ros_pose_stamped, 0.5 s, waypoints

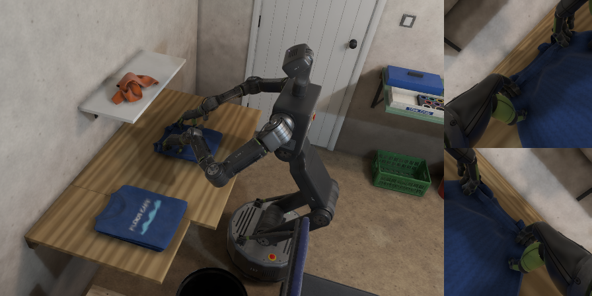R 596 -15 28, 15 4 -99, 93 32 16, 38, tips 16 21 124, 21 72 124, 4 77 124, -13 79 122, -28 80 109. L 572 184 28, 16 -2 -99, -98 13 -17, 35, tips 16 -24 123, 21 -71 124, 4 -76 124, -13 -78 121, -28 -79 109. Base. Camera -156 1484 1327, 25 -72 -65, -92 -39 7
right_pose: {position: {x: 0.5960, y: -0.0146, z: 0.0283}, orientation: {x: 0.580, y: 0.810, z: 0.063, w: 0.050}}
right_gripper: {position: 0.0385}
right_thumb: {thumb_x: 0.0157, thumb_y: 0.0210, thumb_z: 0.1239}
right_index: {index_x: 0.0207, index_y: 0.0724, index_z: 0.1243}
right_middle: {middle_x: 0.0041, middle_y: 0.0766, middle_z: 0.1242}
right_ring: {ring_x: -0.0127, ring_y: 0.0786, ring_z: 0.1218}
right_little: {little_x: -0.0275, little_y: 0.0798, little_z: 0.1093}
left_pose: {position: {x: 0.5720, y: 0.1835, z: 0.0283}, orientation: {x: -0.655, y: 0.751, z: -0.061, w: 0.056}}
left_gripper: {position: 0.0350}
left_thumb: {thumb_x: 0.0161, thumb_y: -0.0239, thumb_z: 0.1234}
left_index: {index_x: 0.0207, index_y: -0.0714, index_z: 0.1242}
left_middle: {middle_x: 0.0038, middle_y: -0.0763, middle_z: 0.1242}
left_ring: {ring_x: -0.0127, ring_y: -0.0777, ring_z: 0.1214}
left_little: {little_x: -0.0277, little_y: -0.0792, little_z: 0.1092}
base: {forward: 0.0000, left: 0.0000, turn_left: 0.000}

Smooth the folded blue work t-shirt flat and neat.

right_pose: {position: {x: 0.6048, y: -0.0111, z: 0.0279}, orientation: {x: 0.581, y: 0.811, z: 0.051, w: 0.039}}
right_gripper: {position: 0.0127}
right_thumb: {thumb_x: 0.0154, thumb_y: 0.0326, thumb_z: 0.1227}
right_index: {index_x: 0.0207, index_y: 0.0600, index_z: 0.1233}
right_middle: {middle_x: 0.0041, middle_y: 0.0621, middle_z: 0.1235}
right_ring: {ring_x: -0.0127, ring_y: 0.0596, ring_z: 0.1220}
right_little: {little_x: -0.0277, little_y: 0.0619, little_z: 0.1094}
left_pose: {position: {x: 0.5809, y: 0.1825, z: 0.0282}, orientation: {x: -0.656, y: 0.752, z: -0.048, w: 0.043}}
left_gripper: {position: 0.0176}
left_thumb: {thumb_x: 0.0156, thumb_y: -0.0300, thumb_z: 0.1232}
left_index: {index_x: 0.0207, index_y: -0.0625, index_z: 0.1246}
left_middle: {middle_x: 0.0038, middle_y: -0.0632, middle_z: 0.1242}
left_ring: {ring_x: -0.0127, ring_y: -0.0613, ring_z: 0.1215}
left_little: {little_x: -0.0279, little_y: -0.0630, little_z: 0.1093}
base: {forward: 0.0000, left: -0.0006, turn_left: 0.000}
